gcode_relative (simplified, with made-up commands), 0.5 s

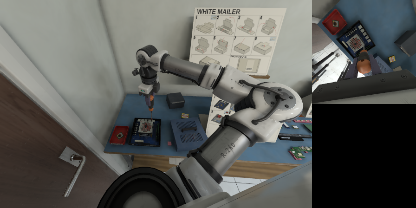R 631 -106 252, 0 -1 -100, 74 -67 1, 31. Base. Head -16 45. Camera 248 -23 621, 68 -20 -71, -28 -96 0

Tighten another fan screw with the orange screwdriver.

G91 G1 X-33.5 Y11.0 Z2.5 A0.0 B0.7 C54.3 S21.5
